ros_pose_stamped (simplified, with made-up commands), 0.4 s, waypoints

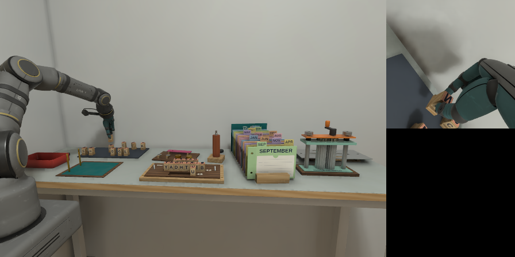R 635 53 81, 0 0 -100, 98 19 0, 5, tips 13 27 104, 13 54 105, 6 37 54. Base. Camera -308 -474 292, 98 12 -18, 12 -99 -2
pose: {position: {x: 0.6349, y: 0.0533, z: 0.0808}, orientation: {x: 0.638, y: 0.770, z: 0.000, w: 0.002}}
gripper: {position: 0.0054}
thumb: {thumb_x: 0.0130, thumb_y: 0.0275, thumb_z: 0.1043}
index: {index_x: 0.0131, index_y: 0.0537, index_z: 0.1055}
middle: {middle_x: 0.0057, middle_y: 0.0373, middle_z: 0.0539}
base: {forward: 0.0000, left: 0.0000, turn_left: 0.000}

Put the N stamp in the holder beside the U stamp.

pose: {position: {x: 0.5453, y: -0.0730, z: 0.0846}, orientation: {x: 0.658, y: 0.753, z: -0.002, w: 0.000}}
gripper: {position: 0.0000}
thumb: {thumb_x: 0.0138, thumb_y: 0.0348, thumb_z: 0.1024}
index: {index_x: 0.0141, index_y: 0.0463, index_z: 0.1037}
middle: {middle_x: 0.0057, middle_y: 0.0373, middle_z: 0.0538}
base: {forward: -0.0001, left: -0.0001, turn_left: 0.000}
